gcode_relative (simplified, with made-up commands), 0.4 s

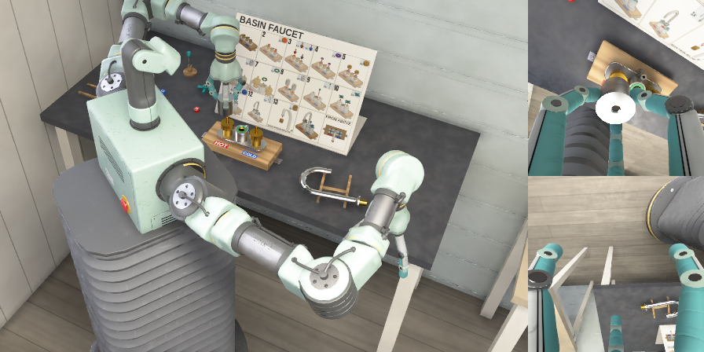R 376 -455 1107, 0 0 -100, 0 100 0, 142, tips 0 -82 147, 71 41 147, -71 41 147. L 388 280 1020, 0 0 -100, 100 2 0, 44, tips 0 29 146, 26 -15 146, -26 -15 146. Base. Camera -341 -1050 2205, 39 59 -71, 85 -52 3

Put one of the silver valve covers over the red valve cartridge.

T1 G91 G1 X-0.2 Y0.4 Z0.2
T2 G91 G1 X-0.1 Y-0.7 Z0.2 A0.0 B0.0 C0.0 S28.6
